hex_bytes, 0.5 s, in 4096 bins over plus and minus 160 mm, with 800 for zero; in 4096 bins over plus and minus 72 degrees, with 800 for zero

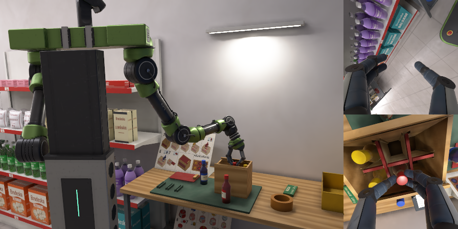R 350 554 1557, -6 100 4, -81 -7 57, 13, tips 0 -16 145, 12 15 146, -12 15 146. L -592 519 1498, -3 84 54, 5 55 -84, 59, tips 0 39 145, 12 -38 146, -12 -38 146. Base. Camera 1487, 0 16 99, 100 3 0

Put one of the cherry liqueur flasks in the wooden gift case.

7FB7F481E800800800FFF80080080080080080080080080080080080080080080086D800800800800800800800800800800800800
